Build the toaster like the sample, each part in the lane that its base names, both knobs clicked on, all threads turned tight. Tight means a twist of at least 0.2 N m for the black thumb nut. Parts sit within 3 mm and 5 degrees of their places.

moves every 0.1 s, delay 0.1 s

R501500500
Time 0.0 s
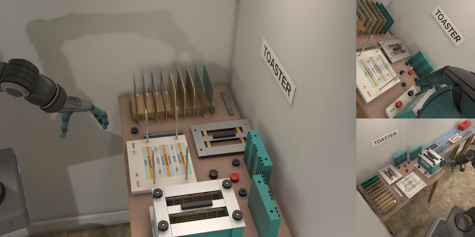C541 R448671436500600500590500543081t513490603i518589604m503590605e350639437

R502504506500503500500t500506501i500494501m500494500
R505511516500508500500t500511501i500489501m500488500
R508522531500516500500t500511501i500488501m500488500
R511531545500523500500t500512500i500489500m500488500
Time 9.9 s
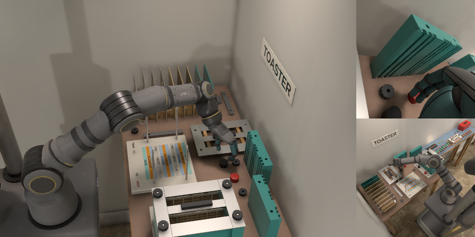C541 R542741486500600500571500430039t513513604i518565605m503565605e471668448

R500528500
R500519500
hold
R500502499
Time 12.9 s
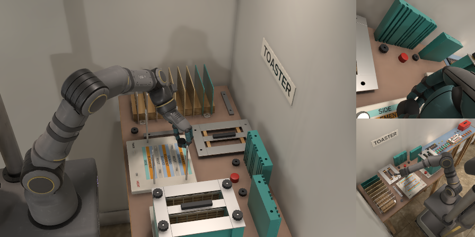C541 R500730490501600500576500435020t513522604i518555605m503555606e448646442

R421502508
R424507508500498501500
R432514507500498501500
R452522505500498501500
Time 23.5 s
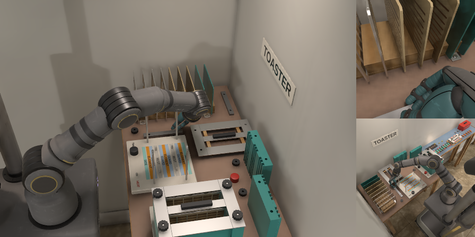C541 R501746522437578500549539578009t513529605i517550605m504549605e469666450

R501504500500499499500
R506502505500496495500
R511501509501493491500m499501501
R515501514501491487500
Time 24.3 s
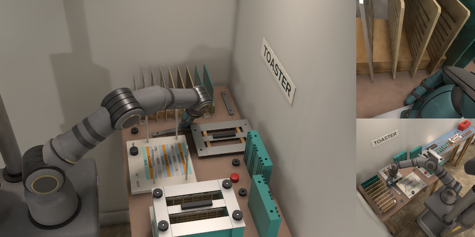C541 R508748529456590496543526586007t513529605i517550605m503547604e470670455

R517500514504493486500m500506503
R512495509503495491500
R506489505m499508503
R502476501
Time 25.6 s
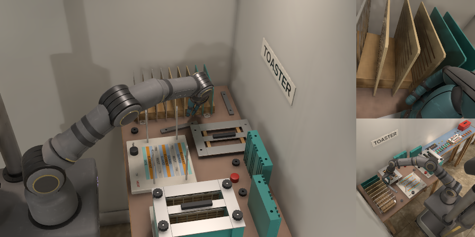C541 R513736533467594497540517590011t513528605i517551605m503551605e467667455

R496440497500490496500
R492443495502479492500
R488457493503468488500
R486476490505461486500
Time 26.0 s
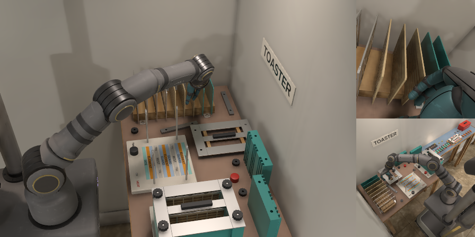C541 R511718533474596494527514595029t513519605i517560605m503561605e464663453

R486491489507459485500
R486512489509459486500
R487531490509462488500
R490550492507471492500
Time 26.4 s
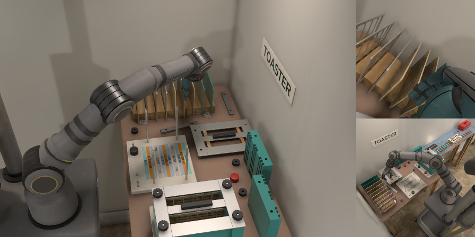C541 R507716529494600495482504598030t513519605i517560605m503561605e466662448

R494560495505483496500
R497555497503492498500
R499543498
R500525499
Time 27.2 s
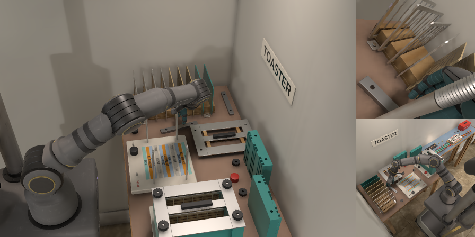C541 R506739528500600500462500593030t513519605i517560605m503561605e471668447

R501511503
R503522507
R503530508500500501500
R502528506
R501519503
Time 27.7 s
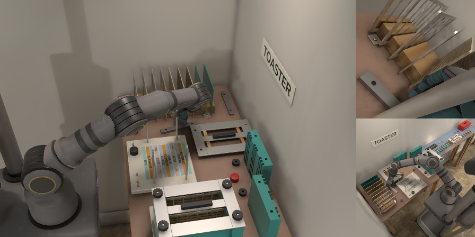C541 R506747530500600500462500593030t513519605i517560605m503561605e474673449

hold
R500502500
hold
hold
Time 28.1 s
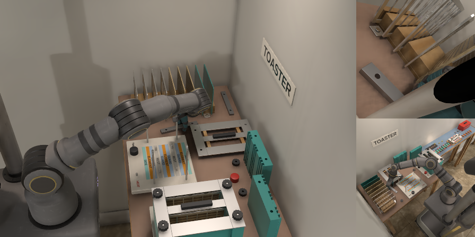C541 R506750531500600500462500593030t513519605i517560605m503561605e474675450

R500501499t500506500i500495500m500495500
hold
Ri500495500m500495500
R500500499t500505500i500494500m500495500
Rt500504500i500495500m500495500
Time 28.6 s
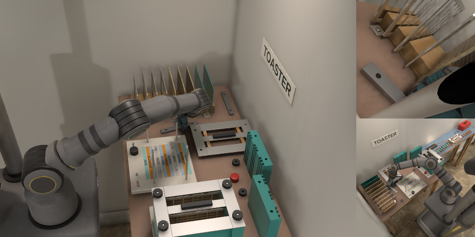C541 R506751530500600500462500593019t513524605i517555605m503556605e474675450

Rt500505500i500494500m500495500
Rt500500499i500500499
Rt500507498i500495498m500498499
Rt501514496i500491497m501497498
Rt502519494i500489497m501496498
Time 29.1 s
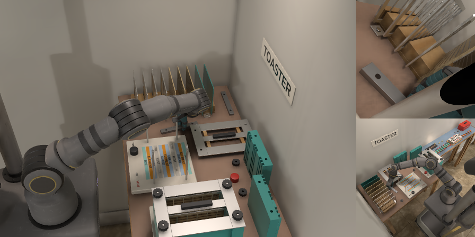C541 R506751530500600500462500593015t513525605i518552605m503552605e474675450

R500498499
R500494500i499489496m500495498
R500482500
R500467500
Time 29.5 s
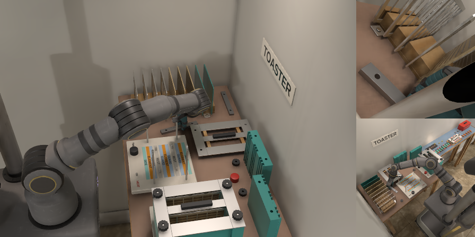C541 R506750530500600500462500593013t513526604i518552606m504552605e474674450

R500447499
R500432499
R500422498500501500500
R501420495500504500500
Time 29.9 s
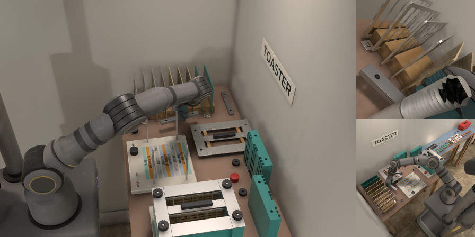C541 R506732530500600500462500593013t513526604i517552605m504552605e469666449

R502426485499515500500
R502437474499526500500
R502457464500537500500
R502478458500543500500
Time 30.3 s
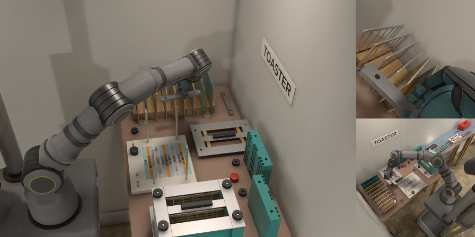C541 R507708525500600499480501598013t513526604i517552605m503552605e459654442

R501493455500546500500
R500499455500547500500
R497500455500547500500
R495499456500547500500
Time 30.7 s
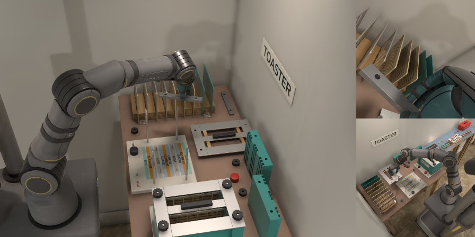C541 R508705511500600500533500594013t513526604i517552605m503552605e440642436

R492499456500547500500
R490500457500547500500
R487504457500547500500
R487512459500546500500
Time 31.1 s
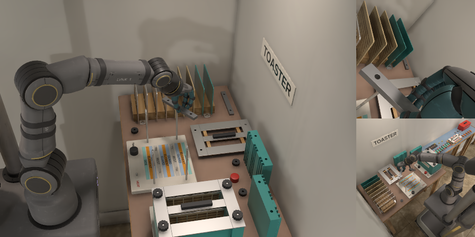C541 R505705496500600500578500563013t513526604i517552605m503552605e422638436

R488533465499539500500
R491555473499530500500
R495568483499518500500
R498570492500509501500
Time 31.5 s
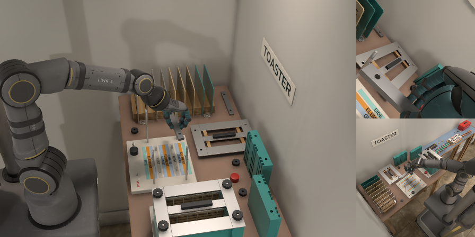C541 R502717485500600499597500524013t513526604i517552605m503552605e419638437

R499560498
R500548501
R500531502
hold
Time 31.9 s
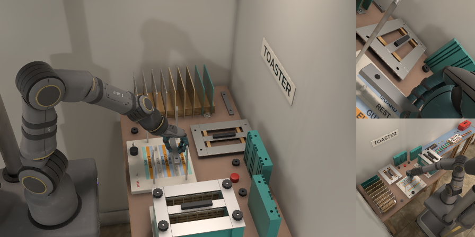C541 R501737484499600499598501519013t513526604i517552605m503552605e433640435

hold
R500500499
hold
hold
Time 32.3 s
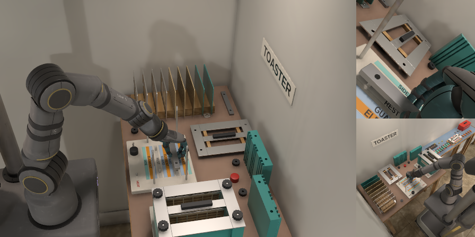C541 R501740484499600499598501519013t513526604i517552605m503552605e435640435

R502501499503499499500
R502502499505499499500
R501503498505499499500
R500503499
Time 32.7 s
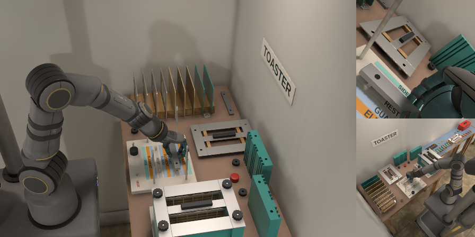C541 R502740484500600503598499520013t513526604i517552605m503552605e434640435

R500504499
R501504500
R501504499
R501504499
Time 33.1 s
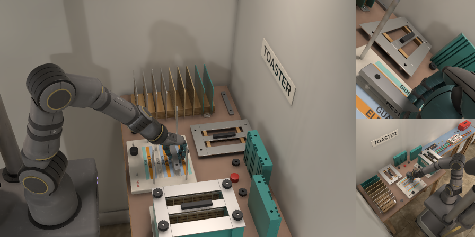C541 R502742484500600504598499521013t513526604i517552605m503552605e436640435

R501505499
R500507500
R500508500
R500507500
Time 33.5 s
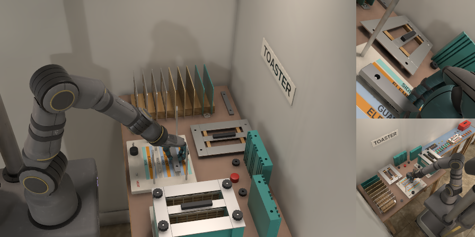C541 R502744484500600504598499520013t513526604i517552605m503552605e438641435

R501506499
R501504499
hold
hold
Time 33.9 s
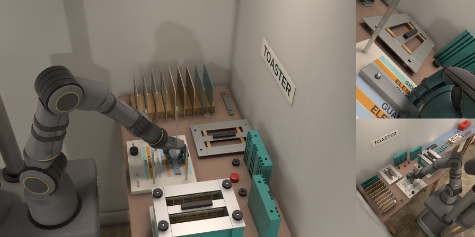C541 R502746484500600504598499520013t513526604i517552605m503552605e439642435

hold
Rt501513496i500491497m500496498
Rt500504499i500497499m500499499
R500499499t500499500i500501500m500501500
R500496499t500499500i500501500m500501500
R501486499t500498500i500502500m500502500
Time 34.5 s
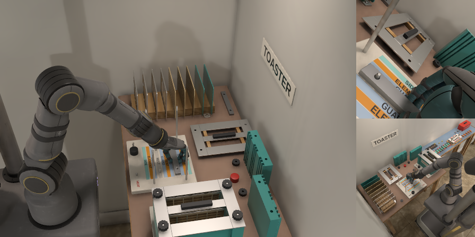C541 R502746484500600504598499520016t513525605i518553606m503553605e439642435

R505474498500502500500t500498500i500502500m500503500
R519464494500507500500t500495500i500506500m500506500
R534462489499513500500t500490500i500511500m500510500
R551475484499519501500
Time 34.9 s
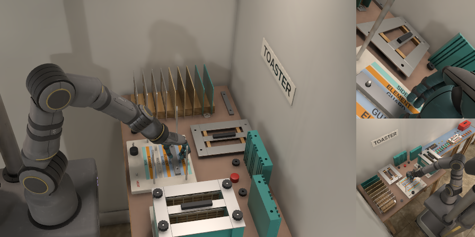C541 R505737483501600504599498516024t513521605i518557606m503558605e434640435

R562490480499523501500
R569503478499526501500e559524492
R572508477498527500500m500501500e561530495
R570509477498527500500
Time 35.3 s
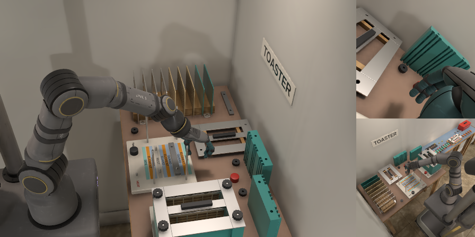C541 R525733477500600503599500490038t513514605i518565606m503565605e450646433

R566510479498525500500
R552511483499520500500
R536511488499514499500
R519508493
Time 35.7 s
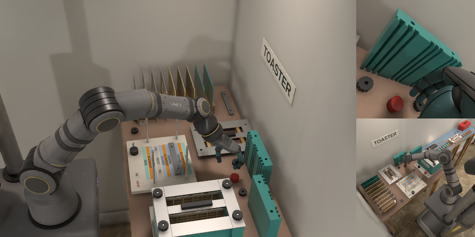C541 R546737471499600501593501463039t513514605i518565606m503565605e465658435

R508504497499503499500
hold
hold
hold
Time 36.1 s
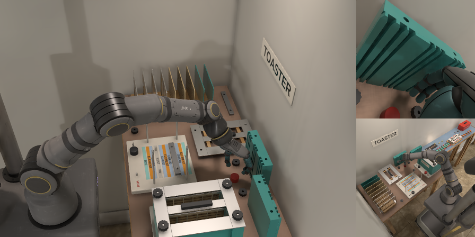C541 R550738470500600500591500459039t513514605i518565606m503565605e467659436

R500511501
R500523501
R500531501
R500529500
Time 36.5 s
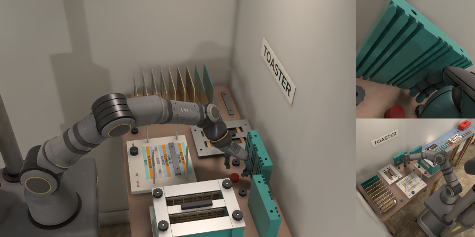C541 R550744471500600500591500459039t513514605i518565606m503565605e468661437

R500519500
hold
hold
hold
